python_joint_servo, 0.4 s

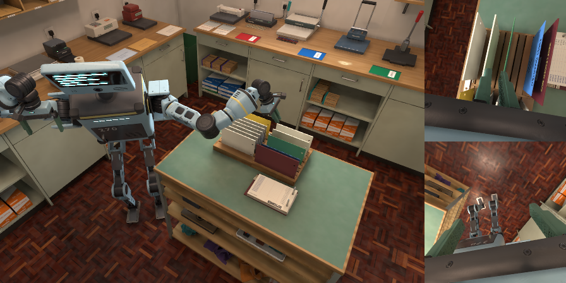R joints 164 41 -85 98 -49 115 -111, 382 -202 434, 0 0 -100, 0 -100 0, 110. L joints 120 35 63 80 -65 -92 -64, 273 830 274, 16 49 -86, 73 -65 -24, 13. Torso joints 371. Base. Camera 1313 334 1166, -72 11 -69, 15 99 0
right.servo_j([2.856, 0.707, -1.485, 1.717, -0.848, 2.013, -1.935])
right.gripper.move(0.110)
left.servo_j([2.100, 0.611, 1.101, 1.403, -1.143, -1.609, -1.124])
left.gripper.move(0.013)
torso.move(0.371)
base.move(0.000, 0.000, 0.000)

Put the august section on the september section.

right.servo_j([2.855, 0.707, -1.485, 1.716, -0.849, 2.014, -1.937])
left.servo_j([2.205, 0.882, 1.211, 1.164, -1.058, -1.612, -1.146])
